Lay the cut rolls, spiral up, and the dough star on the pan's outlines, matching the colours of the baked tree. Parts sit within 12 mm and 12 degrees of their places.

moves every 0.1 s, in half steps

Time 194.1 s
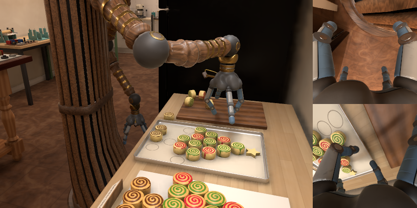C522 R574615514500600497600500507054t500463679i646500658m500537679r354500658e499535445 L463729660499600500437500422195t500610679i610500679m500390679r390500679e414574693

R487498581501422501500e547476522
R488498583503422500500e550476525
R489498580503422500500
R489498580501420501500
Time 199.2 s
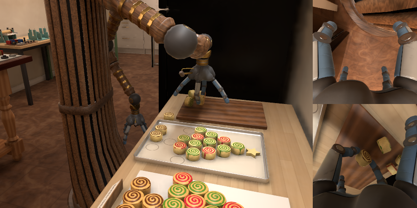C522 R555620561500600500547499588046t500467679i633500667m500532679r366500667e521533465 L463729660499600500437500422195t500610679i610500679m500390679r390500679e414573693

R443498484500582500500e447554480
R443498484499582501500e444556483
R443500484499582501500e440560487
R443502481500582500500e433560488
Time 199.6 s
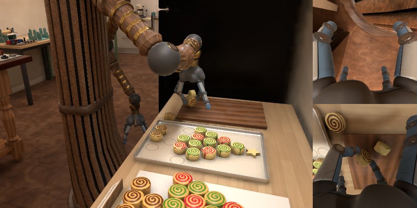C522 R542620557501600500591499542046t500467679i635500666m500532679r365500666e508546460 L463729660499600500437500422195t500610679i610500679m500390679r390500679e414573693

R443502476500582500500e424560487
R448508458499570501500m500497499r499500499e416546476
R457520428499552501500e409522455
R471528413500532500500e414500443
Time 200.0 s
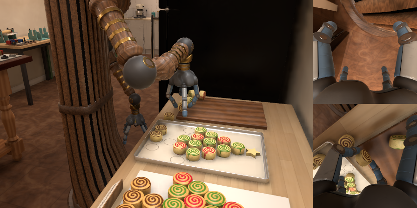C522 R532623545501600500600499495046t500467679i635500666m500533679r364500666e488556454 L463729660499600500437500422195t500610679i610500679m500390679r390500679e414573693

R483528416e432484445
R493524426499502501500e451476455
R496520439
R496512445
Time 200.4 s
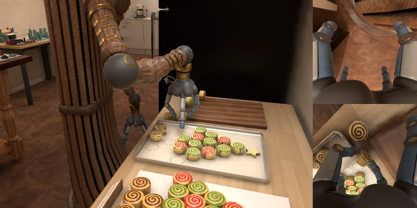C522 R531629529500600500600500492046t500467679i635500666m500533679r364500666e475552443 L463729660499600500437500422195t500610679i610500679m500390679r390500679e414573693

R494496446
R490478444500498500500
R485462441500496500500
R471460432500488500500
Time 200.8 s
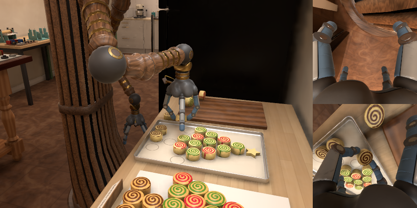C522 R528623516501600500600499495046t500467679i635500666m500533679r364500666e466545435 L463729660499600500437500422195t500610679i610500679m500390679r390500679e414573693

R448474423499476501500
R429488418499468501500e421418442
R422494416500464500500
R421498415500462500500
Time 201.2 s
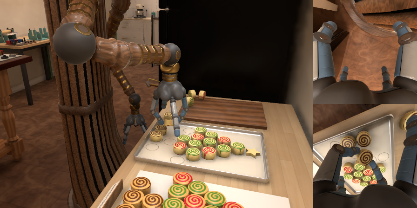C522 R513621497501600500598499521046t500467679i635500666m500533679r364500666e449527423 L463729660499600500437500422195t500610679i610500679m500390679r390500679e414573693

R424500415500462503500
R429506421500466503500
R437514430500470500500
R453526451500478500500
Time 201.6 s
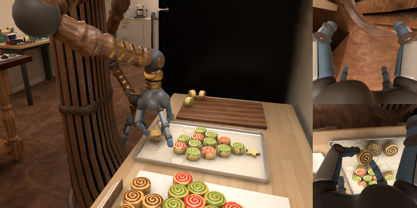C522 R498624481501600500589499545046t500467679i635500666m500533679r364500666e430509418 L463729660499600500437500422195t500610679i610500679m500390679r390500679e414573693

R477538478499490501500
R498540491
R508530491
R509518489
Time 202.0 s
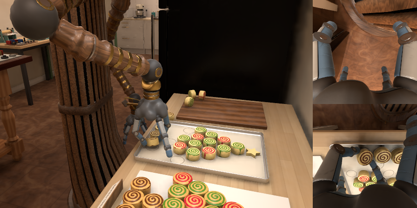C522 R497631477500600500588500547046t500467679i635500666m500533679r364500666e428511418 L463729660499600500437500422195t500610679i610500679m500390679r390500679e414573693

R506510492
R502504496
R500500500
hold
hold
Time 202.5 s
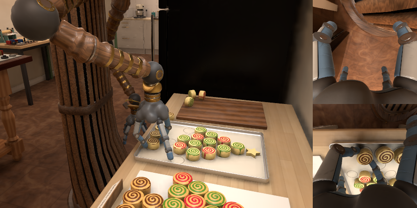C522 R498633476500600500588500547046t500467679i635500666m500533679r364500666e428511418 L463729660499600500437500422195t500610679i610500679m500390679r390500679e414573693

hold
hold
R500500503
R501500504
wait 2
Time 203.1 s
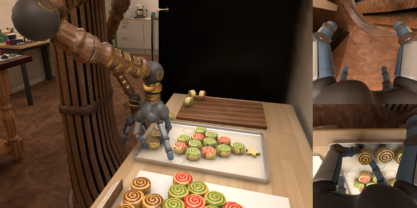C522 R498633476500600500588500547046t500467679i635500666m500533679r364500666e429512418 L463729660499600500437500422195t500610679i610500679m500390679r390500679e414573693

hold
R499498501t500501499m500499499
R499496501t500500499m500499500
Rt500499500m500501500
R500494503t500498500m500502500
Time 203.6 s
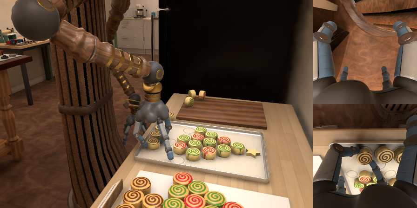C522 R498632476500600500588500547048t500466679i635500666m500534679r364500666e428511418 L463729660499600500437500422195t500610679i610500679m500390679r390500679e414573693

R500478503t500498501m500502500
R501458507500498500500t500497500m500503500
R510438526500492500500i503500498r498500498
R520426549500486500500i507500495r494500495
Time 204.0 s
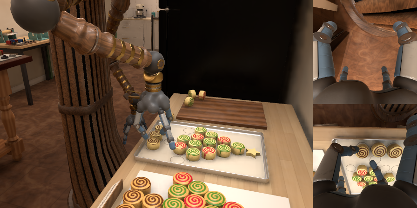C522 R500622480501600500586500550054t500463679i636500665m500536679r363500665e430506417 L463729660500600500437500422195t500610679i610500679m500390679r390500679e414573693

R531442580500476500500i508500494r492500494e585488493
R540466601500470500500i507500494r493500494
R545484610499468501500i505500496
R546494612500466500500r499500499
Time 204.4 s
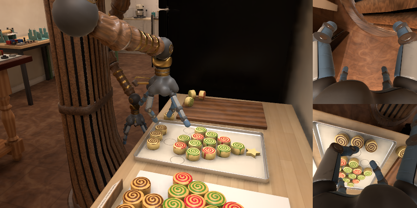C522 R509615502500600499573500569054t500463679i645500659m500537679r359500662e453509418 L463729660499600500437500422195t500610679i610500679m500390679r390500679e414574693

R545500613501466501500i502500498r495500496
R543500611500466500500r495500496
R544498611500466500500
R542498613501466499500r499500499
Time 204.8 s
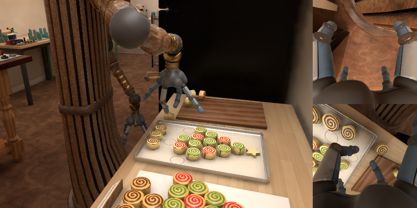C522 R519615526500600500552501585054t500463679i645500658m500537679r355500658e484518429 L463729660499600500437500422195t500610679i610500679m500390679r390500679e414574693

R542498610501466499500e620524577
R542498610501468499500e616518584
R542500610501468499500r498500498e608516594
R542500610501466499500
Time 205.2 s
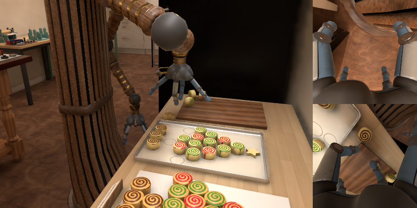C522 R529615551500600500528500596054t500463679i646500658m500537679r356500659e511523448 L463729660499600500437500422195t500610679i610500679m500390679r390500679e414574693

R542498610501466499500
R542498610501468499500
R542498607501468499500
R544498606501466499500e565494603
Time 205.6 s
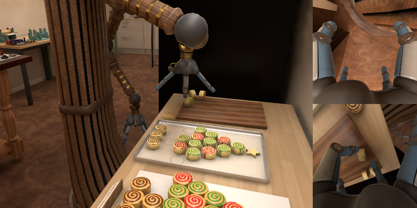C522 R539615576499600499502501600054t500463679i646500658m500537679r356500659e530525471 L463729660499600500437500422195t500610679i610500679m500390679r390500679e414573693

R540498601501468499500e557490599
R536498591501472499500e545492589
R530498575501478499500e531496574
R524498559503482497500e521496556
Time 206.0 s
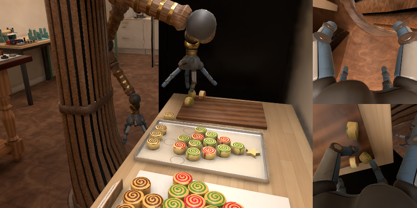C522 R547615595499600499482501598054t500463679i646500658m500537679r356500659e541523492 L463729660499600500437500422195t500610679i610500679m500390679r390500679e414573693

R517498543503486497500e515496540
R513498529501490499500e511494530
R508498517501494499500e506498519
R504498510501496499500
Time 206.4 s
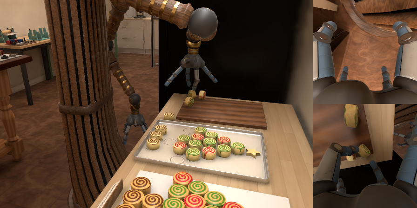C522 R550615602500600500475500597054t500463679i646500658m500537679r356500659e543522500 L463729660499600500437500422195t500610679i610500679m500390679r390500679e414573693

R500500506
hold
hold
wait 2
R497498497
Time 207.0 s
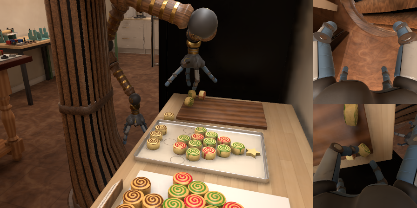C522 R550615602500600500474500597054t500463679i646500658m500537679r356500659e543522501 L463729660499600500437500422195t500610679i610500679m500390679r390500679e414574693

R497498494
hold
R496500496
hold
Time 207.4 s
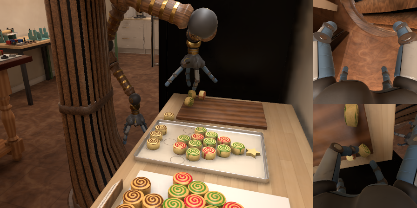C522 R550615602500600500475500597054t500463679i646500658m500537679r356500659e543522500 L463729660499600500437500422195t500610679i610500679m500390679r390500679e414574693

R497498500
R497500500t500498500m500502500
R499512499
R499526499t500499500
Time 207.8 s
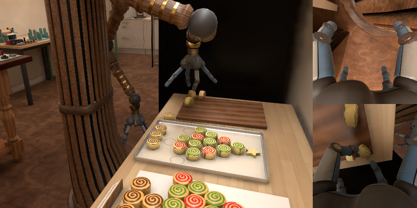C522 R550616602500600500475500597057t500461679i646500658m500538679r356500659e543523500 L463729660499600500437500422195t500610679i610500679m500390679r390500679e414574693

R497536500
R496540498
R497536497
R497528497
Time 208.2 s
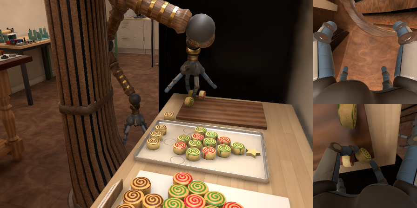C522 R550625602500600500475500597058t500461679i646500658m500539679r356500659e541528501 L463729660499600500437500422195t500610679i610500679m500390679r390500679e414574693

R499516499
R499506499
Re503494503
hold
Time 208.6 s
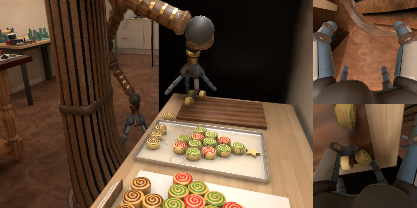C522 R550627602500600500475500597058t500461679i646500658m500539679r356500659e541528502 L463729660499600500437500422195t500610679i610500679m500390679r390500679e414573693

hold
hold
Rt500502500m500497500r498500498
Rt500505500m500494500
hold
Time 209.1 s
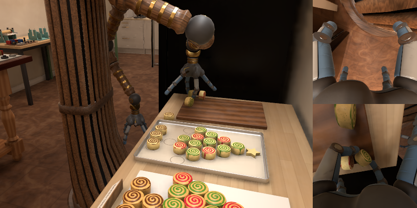C522 R550627602500600500475500597052t500464679i646500658m500535679r357500660e541528502 L463729660499600500437500422195t500610679i610500679m500390679r390500679e414573693

Rt500505500m500494500
Rt500501500m500498499
Rt500503498i497500502m500494497r499500499
Rt500503498i494500505r502500501
R497494500t500504498i493500505m500494498r503500502
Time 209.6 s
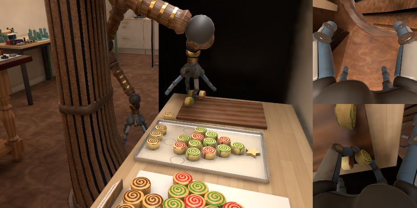C522 R550627602500600500475500597047t500466679i642500661m500533678r360500663e541528502 L463729660499600500437500422195t500610679i610500679m500390679r390500679e414573693

R497484500t500504499i495500504r502500502
R497476497i495500504
R497476497r498500498
R499484499i496500503
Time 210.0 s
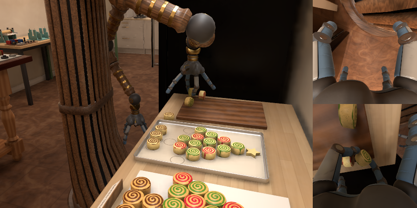C522 R550623601500600500475500597046t500467679i637500665m500532679r363500665e542527501 L463729660499600500437500422195t500610679i610500679m500390679r390500679e414573693

Ri495500504r499500499
R497498500
hold
hold
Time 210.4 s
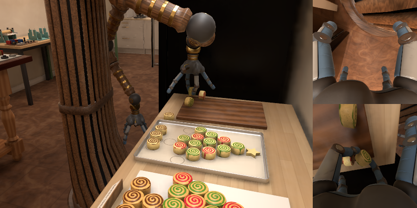C522 R550623602500600500475500597046t500467679i632500668m500532679r366500667e542526501 L463729660499600500437500422195t500610679i610500679m500390679r390500679e414573693

hold
R499476499
R497454494500504500500m500497499
R490444471500524500500i501500499e499478466
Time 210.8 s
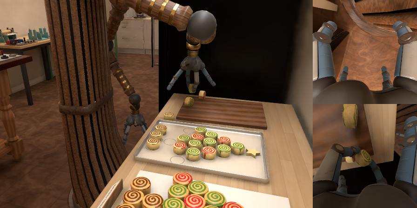C522 R550616601500600500478500598046t500467679i632500668m500532679r366500667e542525500 L463729660499600500437499422195t500610679i610500679m500390679r390500679e414573693

R480442448500548500500e488488441
R476458428500568500500t500502499i502500499r495500496e472506423
R471482416500578500500i502500499e456526418
R469494412499582501500e446534416
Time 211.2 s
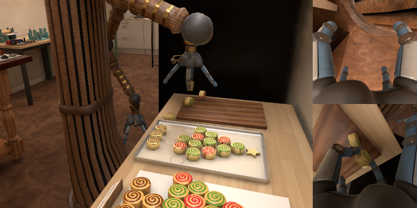C522 R544609584501600501531499595046t500467679i634500667m500532679r364500666e536525484 L463729660499600500437500422195t500610679i610500679m500390679r390500679e414573693

R471498413499582501500e441536419
R472500415499582501500e434538420
R471502413499582501500e426540424
R471500413499582501500e420538426
